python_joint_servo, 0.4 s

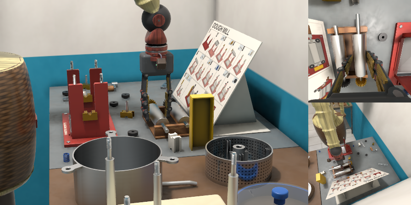R joints 6 24 39 93 0 24 -92, 551 -57 45, 0 0 -100, -100 9 0, 50. Torso joints 265. Camera 126 -1412 523, 28 91 -30, 95 -30 -1
arm.servo_j([0.112, 0.423, 0.675, 1.616, 0.008, 0.425, -1.597])
arm.gripper.move(0.050)
torso.move(0.265)

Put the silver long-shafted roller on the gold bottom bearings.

arm.servo_j([0.111, 0.428, 0.677, 1.614, 0.006, 0.420, -1.604])
arm.gripper.move(0.030)
